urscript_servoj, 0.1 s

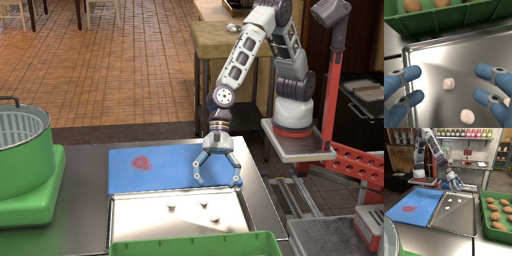R joints -49 32 98 50 23 19, 695 581 1021, 14 61 -78, 98 -21 1, 66, tips 18 -41 143, 18 41 142, -18 41 142, -18 -41 142. Torso joints 407. Camera 900 1768 1776, -10 -90 -43, -99 12 -1
servoj([-0.8484, 0.5528, 1.7107, 0.8641, 0.4026, 0.3305])
rq_move(121)
set_thumb([0.018, -0.041, 0.143])
set_index([0.018, 0.041, 0.142])
set_middle([-0.018, 0.041, 0.142])
set_ring([-0.018, -0.041, 0.142])
set_torso([0.407])

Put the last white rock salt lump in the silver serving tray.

servoj([-0.8443, 0.5351, 1.7191, 0.8456, 0.4138, 0.3465])
rq_move(119)
set_thumb([0.018, -0.042, 0.143])
